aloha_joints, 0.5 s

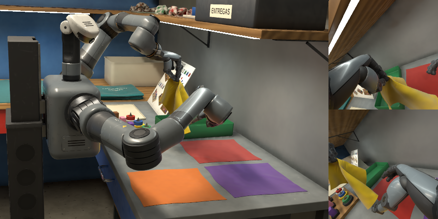R joints 26 84 -12 123 130 -47 31, 493 -130 149, -32 79 -53, 93 38 1, 78, tips 17 -1 123, 28 94 125, 6 94 125, -13 40 67. L joints 137 56 -85 110 -96 100 -82, 448 14 278, 32 12 -94, -87 -35 -34, 0, tips 14 -45 119, 23 -47 123, 6 -59 121, -14 -43 56. Torso joints 459. Base. Camera -149 -1466 549, 34 91 -24, 94 -34 5
[2.390, 0.969, -1.486, 1.915, -1.670, 1.748, -1.439, 0.00, 0.014, -0.045, 0.119, 0.023, -0.047, 0.123, 0.006, -0.059, 0.121, -0.014, -0.043, 0.056, 0.461, 1.468, -0.207, 2.142, 2.262, -0.815, 0.535, 0.81, 0.017, -0.001, 0.123, 0.028, 0.094, 0.125, 0.006, 0.094, 0.125, -0.013, 0.040, 0.067, 0.459, 0.000, 0.000, 0.000]

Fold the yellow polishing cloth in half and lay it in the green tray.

[2.390, 0.969, -1.486, 1.915, -1.670, 1.748, -1.439, 0.00, 0.020, -0.061, 0.111, 0.023, -0.031, 0.116, 0.006, -0.055, 0.119, -0.013, -0.043, 0.056, 0.461, 1.467, -0.207, 2.142, 2.262, -0.815, 0.535, 0.82, 0.017, -0.001, 0.123, 0.028, 0.093, 0.125, 0.006, 0.094, 0.125, -0.013, 0.040, 0.066, 0.459, 0.000, 0.000, 0.000]
